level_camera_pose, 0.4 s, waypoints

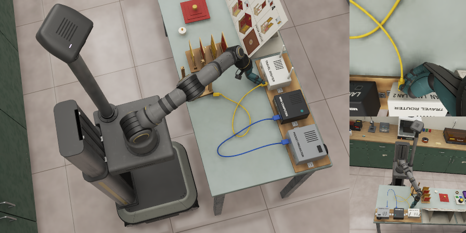R 267 1662 797, 85 30 -44, -17 94 31, 6, tips 17 33 103, 20 52 107, 8 51 106. Base. Camera 1705, -7 93 36, 100 8 0
R567915449585530456483594531006t500500500i500500500m500500500 B500500500

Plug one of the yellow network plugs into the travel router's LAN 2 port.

R567916449585530456483594531000t499518492i498486494m496489494
